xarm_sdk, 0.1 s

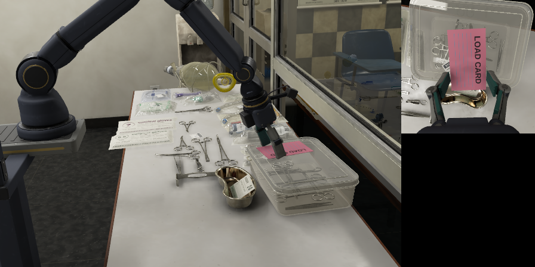R 655 37 127, 32 8 -94, 22 -98 -1, 76. Camera 392 -1060 601, 7 93 -36, 100 -9 -4
arm.set_servo_cartesian([654.6, 36.5, 127.4, -179.5, -19.5, 12.5])
arm.set_gripper_position(672)

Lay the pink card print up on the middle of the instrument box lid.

arm.set_servo_cartesian([685.9, 47.0, 108.4, -179.9, -19.8, 5.1])
arm.set_gripper_position(664)
